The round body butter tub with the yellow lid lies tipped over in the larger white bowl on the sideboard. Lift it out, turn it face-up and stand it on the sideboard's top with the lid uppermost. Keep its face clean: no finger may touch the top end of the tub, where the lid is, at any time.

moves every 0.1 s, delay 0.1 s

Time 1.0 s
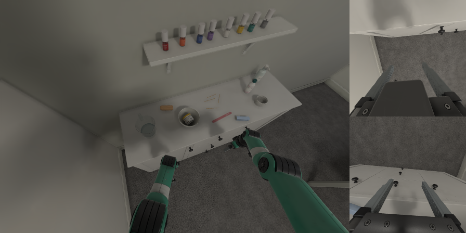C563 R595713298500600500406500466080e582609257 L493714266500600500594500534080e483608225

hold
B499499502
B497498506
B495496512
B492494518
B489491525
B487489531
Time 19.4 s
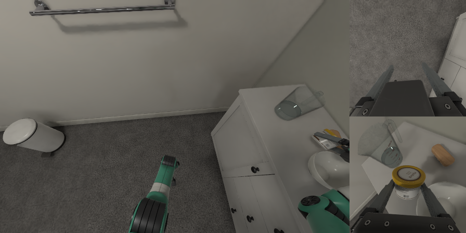C563 R662637291520574564572533439069e602621224 L493713266500600500594500534080e484607225

R477519519511497480500
R478519517511497480500
R479519515511497480500
R479519514511497480500
R480520512510498480500
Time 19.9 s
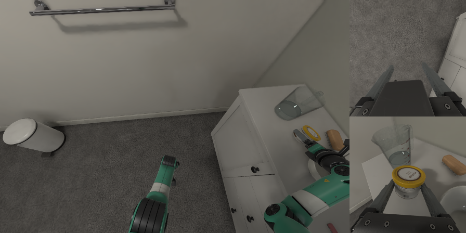C563 R652646299537553576583518447069e582632216 L493713266500600500594500534080e484607225

R482521510510499480500
R487520507508500483500
R492519504506500486500
R497515501
R499512500
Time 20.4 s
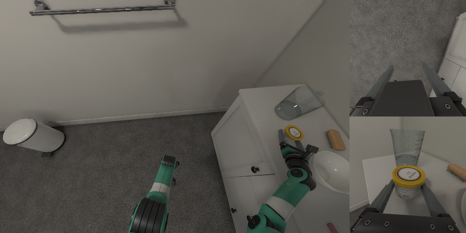C563 R646655302547533582587502450069e572635209 L493713266500600500594500534080e484607225

hold
hold
hold
hold
R500501500
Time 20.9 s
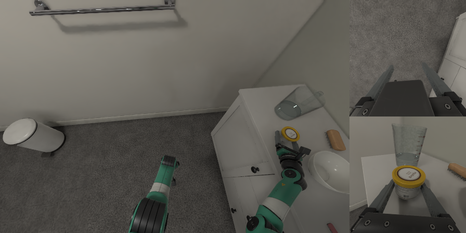C563 R646657302547532582587501450069e572635209 L493713266500600500594500534080e484607225

R500503500
R500506500
R500507500
R501507500
R501506500
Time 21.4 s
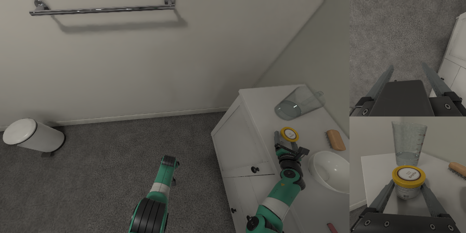C563 R646659302547532582586501450069e572635209 L493713266500600500594500534080e484607225

R501506500
R500505500500501500500
R499500500500500500500
hold
hold
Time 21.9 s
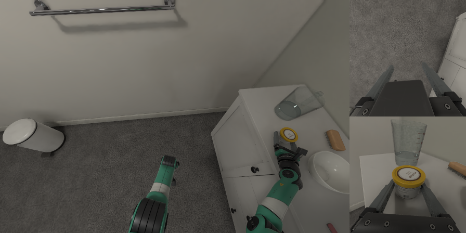C563 R646660302548531582586500449069e572635209 L493713266500600500594500534080e483608225

hold
hold
hold
R500500499500500501512
hold
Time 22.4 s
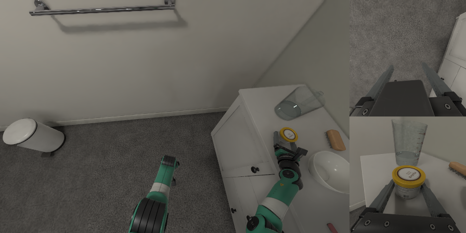C563 R646660302548531582586501450069e572635209 L493713266500600500594500534080e484607225

hold
hold
R499500499
R496498494
R492495487
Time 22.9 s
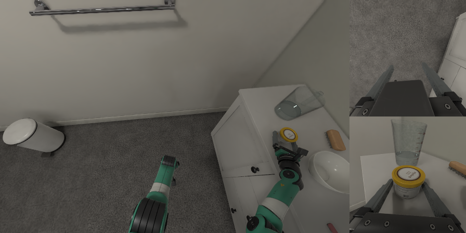C563 R646660302547531582586501450080e572635209 L493713266500600500594500534080e484607225

R486490477
R483485470
R481480467
R481478468
R485481474
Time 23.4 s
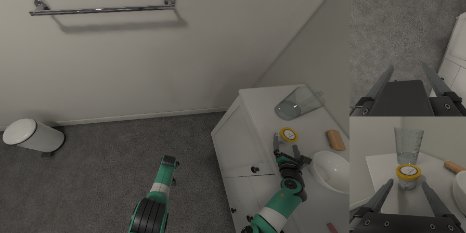C563 R639654291548531582586501450080e561635200 L493713266500600500594500534080e484607225

R489486481
R494492490
hold
R499499499
hold
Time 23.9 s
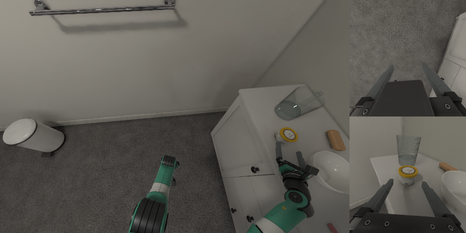C563 R635649284548531582586501450080e557635197 L493713266500600500594500534080e484607225

hold
hold
hold
hold
hold
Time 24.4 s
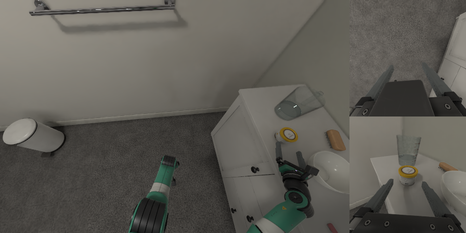C563 R635649284548531582586501450080e557635197 L493713266500600500594500534080e484607225

hold
hold
hold
hold
hold
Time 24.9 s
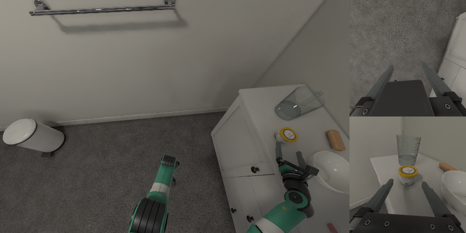C563 R635649284547531582586501450080e557635197 L493713266500600500594500534080e484607225

done
